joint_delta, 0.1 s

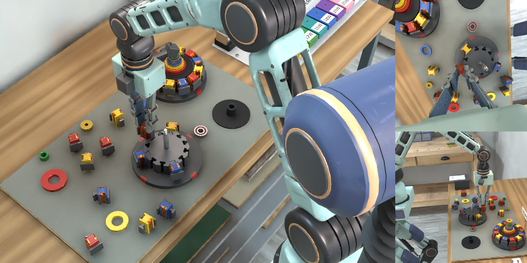R joints 17 30 10 99 -7 53 86, 520 -79 106, -3 0 -100, -100 0 3, 19. Torso joints 306. Base. Camera -115 505 1106, 41 -49 -77, -77 -64 0

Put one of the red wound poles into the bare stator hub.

R499505499503499492501481 B500500500
